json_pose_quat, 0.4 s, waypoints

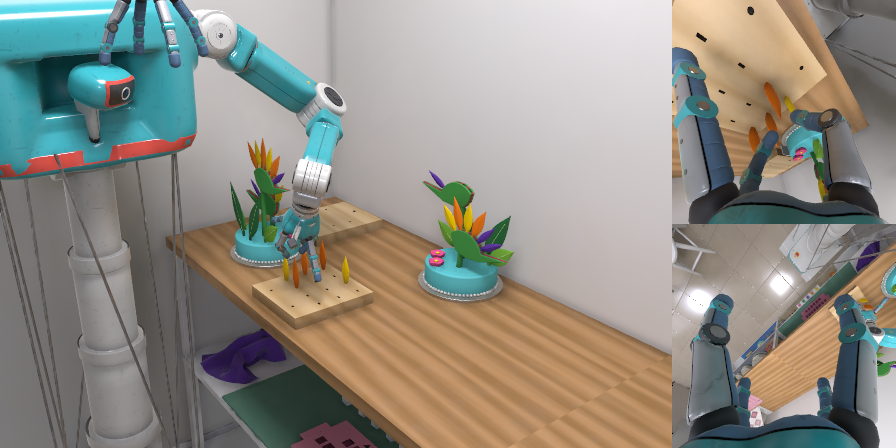R 419 21 604, 0 0 -100, 0 100 0, 126, tips 0 -73 123, 72 0 123, 0 72 123, -72 0 123. L 192 373 118, -41 3 -91, 0 -100 -3, 23, tips 0 19 123, 96 0 109, 0 -18 123, -96 0 109. Base. Camera 1396 -325 738, -77 52 -37, 56 83 -1
{"right": {"position": [0.419, 0.021, 0.604], "rotation": [0.001, 0.000, -1.000, 0.000], "gripper": 0.126, "thumb": [0.000, -0.073, 0.123], "index": [0.072, 0.000, 0.123], "middle": [0.000, 0.072, 0.123], "ring": [-0.072, 0.000, 0.123]}, "left": {"position": [0.192, 0.373, 0.118], "rotation": [0.014, -0.978, -0.005, 0.207], "gripper": 0.023, "thumb": [0.000, 0.019, 0.123], "index": [0.096, 0.000, 0.109], "middle": [0.000, -0.018, 0.123], "ring": [-0.096, 0.000, 0.109]}, "base": [0.000, 0.000, 0.000]}

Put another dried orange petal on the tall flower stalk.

{"right": {"position": [0.418, 0.021, 0.604]}, "left": {"position": [0.192, 0.374, 0.115], "rotation": [0.013, -0.979, -0.006, 0.203], "gripper": 0.022, "thumb": [0.000, 0.017, 0.123], "index": [0.095, 0.000, 0.109], "middle": [0.000, -0.016, 0.123]}, "base": [-0.001, 0.000, 0.000]}
